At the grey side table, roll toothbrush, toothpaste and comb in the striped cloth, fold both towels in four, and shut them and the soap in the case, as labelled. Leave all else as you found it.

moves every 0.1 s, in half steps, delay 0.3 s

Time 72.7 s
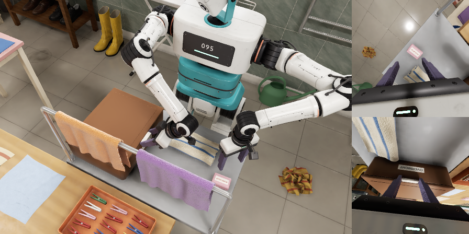C553 R478738408442577528456500410060e473645433 L562733376500600500408500460081e632639386

hold
hold
R500490500
R500480500
R499468501
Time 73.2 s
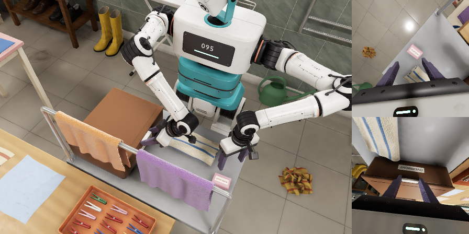C553 R478738408442577528456500410060e473644433 L562732376500600500408500460081e632639386

R499462501500500500500
R497454500
R496450502500500500500
R493446505500500500500
R490442505
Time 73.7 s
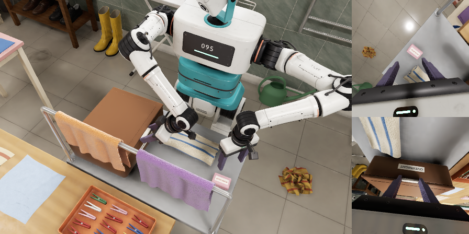C553 R478731409444578527456500410060e470639435 L562732376500600500408500460081e632639386

R486436506500500500500
R482434508
R478432510500500500500
R479438511500502500500
R488460508
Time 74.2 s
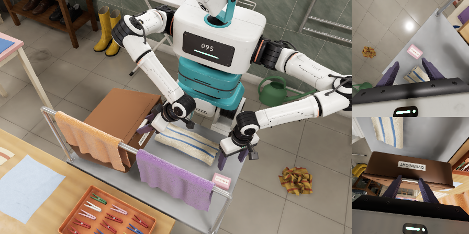C553 R475715410445579527456500410060e465629441 L562732376500600500408500460081e632639386

hold
R500496500500500503500
hold
hold
R511520494498500496500
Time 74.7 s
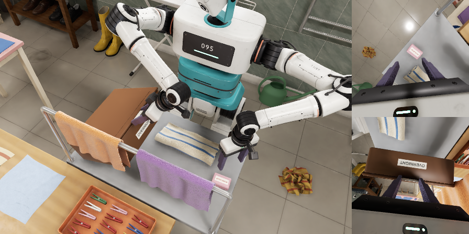C553 R472707412446580527456500410060e462624445 L562733376500600500408500460081e632639386

R521542489495500490500e500516492
R522554490492500485500e491518495
R521556492492500482500e480520498
R518556492490500481500
R515556492492500482500
R512550492492500485500
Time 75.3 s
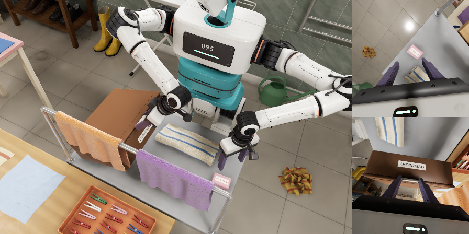C553 R476716410452585524456500410060e460628444 L562733376500600500408500460081e632639386

R511546497494500486500
R508540497495500488500
R507534498495500490500
R504528498497500492500
R503522500495500493500
